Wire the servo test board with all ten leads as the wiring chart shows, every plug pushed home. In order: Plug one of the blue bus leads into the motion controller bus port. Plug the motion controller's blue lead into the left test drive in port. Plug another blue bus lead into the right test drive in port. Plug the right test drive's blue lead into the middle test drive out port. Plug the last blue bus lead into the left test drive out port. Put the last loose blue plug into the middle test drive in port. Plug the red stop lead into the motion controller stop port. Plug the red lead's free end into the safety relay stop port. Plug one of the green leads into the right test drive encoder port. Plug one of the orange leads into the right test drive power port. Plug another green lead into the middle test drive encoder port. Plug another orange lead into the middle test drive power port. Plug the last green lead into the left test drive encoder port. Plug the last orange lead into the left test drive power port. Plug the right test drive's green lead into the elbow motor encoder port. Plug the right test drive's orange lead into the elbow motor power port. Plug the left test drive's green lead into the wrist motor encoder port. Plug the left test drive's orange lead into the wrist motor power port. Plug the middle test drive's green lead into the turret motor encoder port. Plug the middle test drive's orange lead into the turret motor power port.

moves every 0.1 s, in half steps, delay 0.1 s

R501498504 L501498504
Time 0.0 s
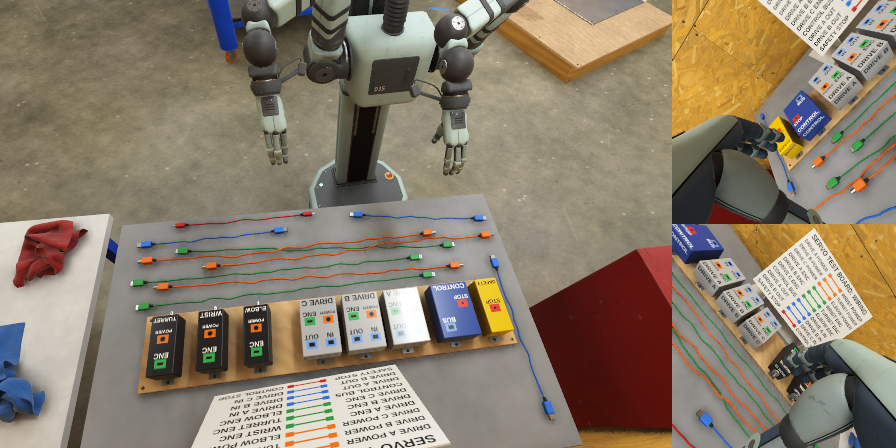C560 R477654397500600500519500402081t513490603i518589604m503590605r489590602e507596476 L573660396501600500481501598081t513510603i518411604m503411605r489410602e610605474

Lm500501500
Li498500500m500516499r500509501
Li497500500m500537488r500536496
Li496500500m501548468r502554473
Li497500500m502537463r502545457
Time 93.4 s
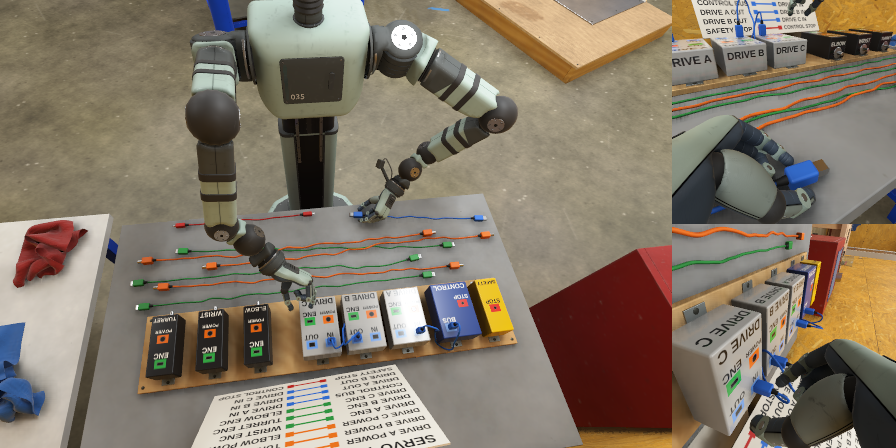C560 R491703315510569428599498512021t513516604i513562605m505536562r492534556e455608369 L531733396426567502503500600015t513480604i513442605m505463562r492466555e611652424

Lt500496500i500504500
Lt500497500i500503500
Lt500497500i500504500
Lt499496500i500504500
Lt500498499i500502499
Lt500494498i501506498m500500498r500500498
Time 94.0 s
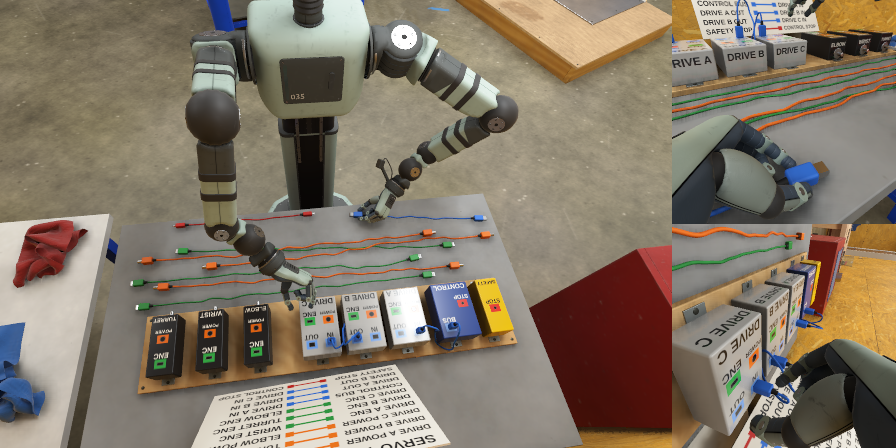C560 R491703315510569428599498512021t513516604i513562605m505536562r492534556e455608369 L531733396426567502503500600007t513475605i513447605m505463562r492466555e611652424

Lt501489496i502510496m500500497
Lt501490497r500500497
Lt501490497m500500497
Lm500500497r500500498
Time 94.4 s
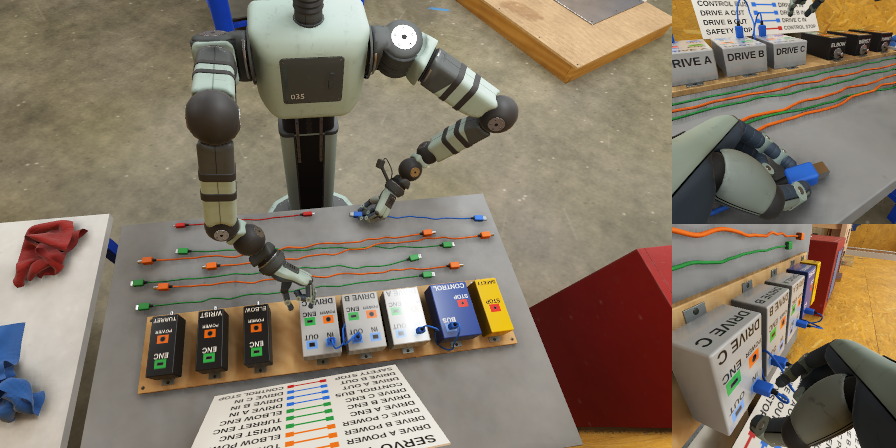C560 R490703315510569428599498512021t513516604i513562605m505536562r492534556e455608369 L531733396426567502503500600006t513474604i513448605m505463560r492466553e611652424

Lr500500498
Lm500500497r500500498
hold
Lm500500498r500500498
Lm500500498r500499498
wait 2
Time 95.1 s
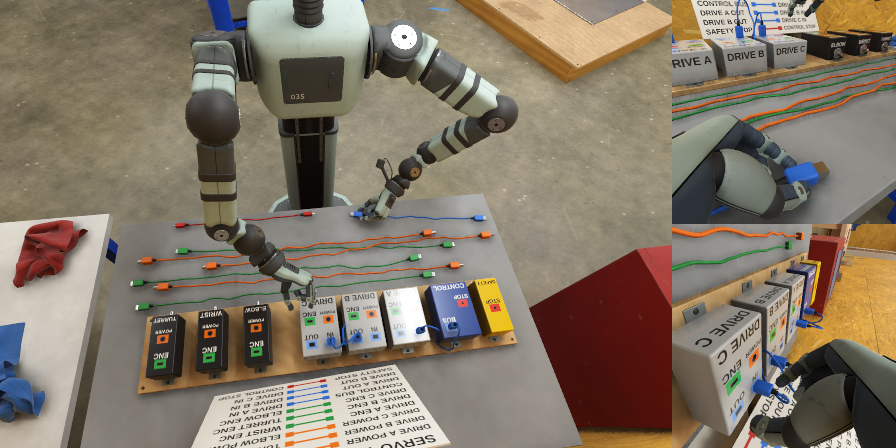C560 R490703315510569428599498512021t513516604i513562605m505536562r492534556e455608369 L531733396426567502503500600006t513474604i513448605m505463554r492466549e611652424

Lm500499498r500499499
hold
hold
L498500501
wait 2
L496498501
L496494501
L496468501
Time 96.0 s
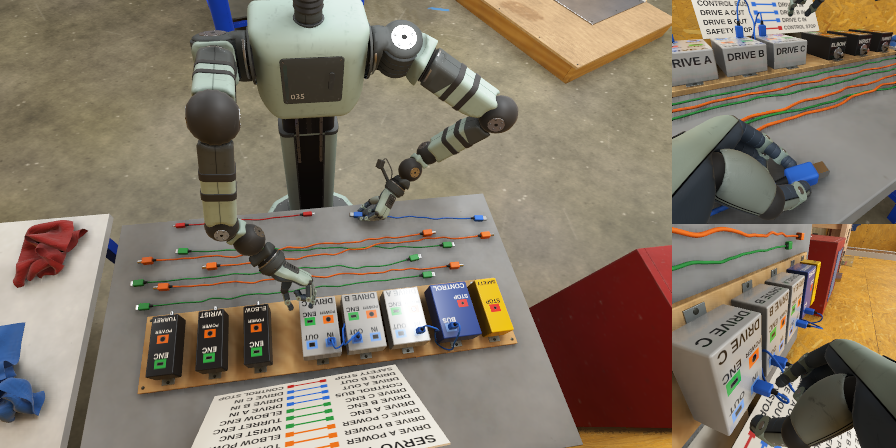C560 R491703315510569428599498512021t513516604i513562605m505536562r492534556e455608369 L531733396426567502503500600006t513474604i513448605m505462552r492465548e611652424

L498440501t502491498i501509498r500499499
L496420500500504500500
L492410497500510500500
L489402494499518503500i501509497e527426560
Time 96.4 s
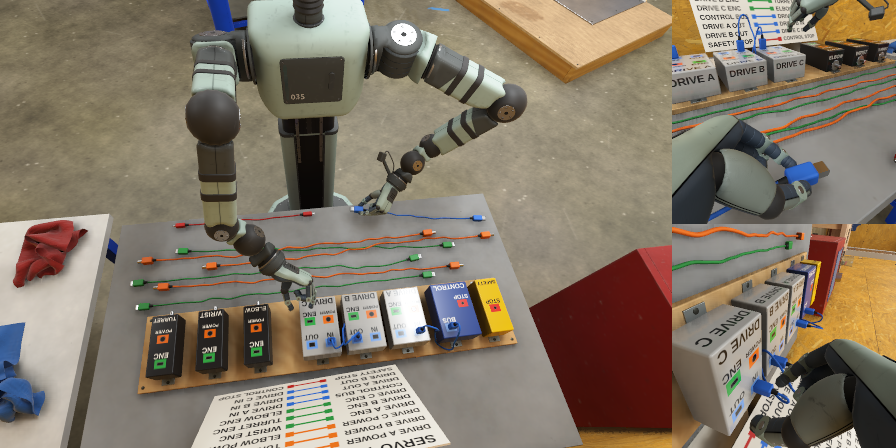C560 R491703315510569428599498512021t513516604i513562605m505536562r492534556e455608369 L531723396426567503504500600006t513474604i513448605m505462552r491464547e615644428

L488402492499524503500t501492498e525438576
L486400492499528503500e515460573
L484398491501532502500e510474558
L486396491500534500500e502478533
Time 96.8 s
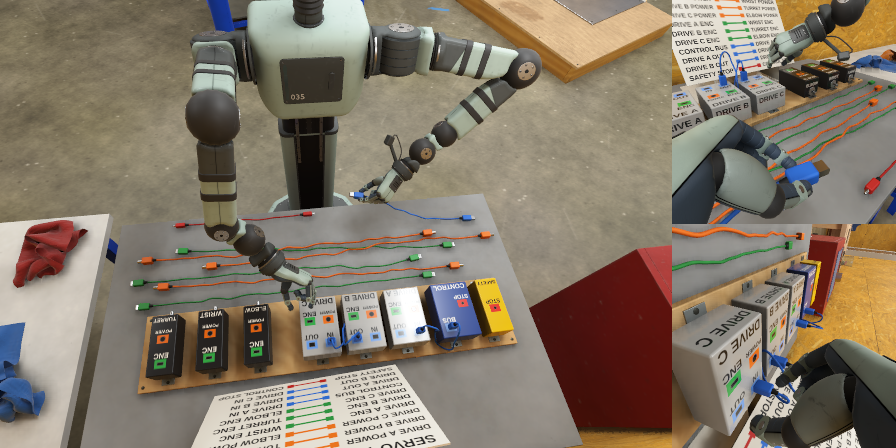C560 R490703315510569428599498512021t513516604i513562605m505536562r492534556e455608369 L530702395427567514519501598006t514474604i513448605m505462552r491464547e619631443

L490400491500534500500e498470507
L490398491500534500500
L488398490500532500500
L484400487499534498500
